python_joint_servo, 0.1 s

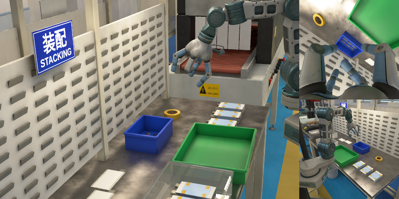R joints -44 -24 0 103 11 52 -72, 381 496 300, 26 34 -90, -65 75 9, 21, tips 0 -56 157, 60 0 158, 0 -16 129, -60 0 158. Torso joints 593. Camera -1061 1269 798, 87 -36 -34, -40 -92 -3
arm.servo_j([-0.764, -0.428, 0.002, 1.800, 0.196, 0.905, -1.254])
arm.gripper.move(0.021)
arm.move_thumb(0.000, -0.056, 0.157)
arm.move_index(0.060, 0.000, 0.158)
arm.move_middle(0.000, -0.016, 0.129)
arm.move_ring(-0.060, 0.000, 0.158)
torso.move(0.593)

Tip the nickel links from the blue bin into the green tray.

arm.servo_j([-0.748, -0.456, 0.042, 1.835, 0.188, 0.810, -1.479])
arm.gripper.move(0.020)
